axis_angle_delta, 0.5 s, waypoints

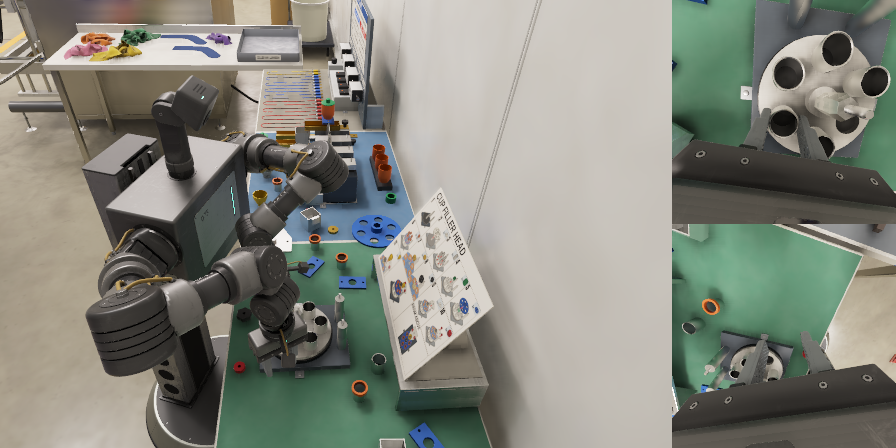R 410 -300 1017, 0 0 -100, -67 -74 0, 46. L 326 -38 870, 26 6 -96, 22 -98 0, 37. Base. Camera 648 -809 1869, -19 75 -64, 96 27 3

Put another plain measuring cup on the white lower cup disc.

right position: 0.0 0.0 0.0
left position: 0.0 -0.4 -0.2; rotation: 0.66 0.74 0.11 0.1; gripper: 2.7
base: 0.0 0.0 0.0
